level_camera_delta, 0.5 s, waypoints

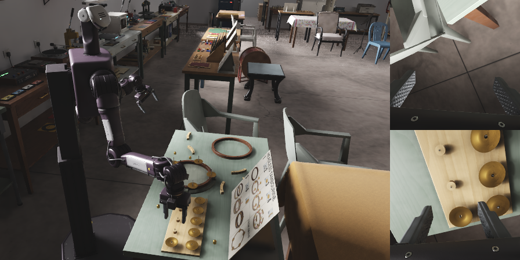R -48 869 952, 0 100 0, 95 0 -31, 63. L -258 778 1880, 37 88 29, -58 47 -67, 110. Base. Camera 973, 2 45 89, 100 -3 0

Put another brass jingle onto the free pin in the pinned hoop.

R491522445499500500500 L500500500 B500500500
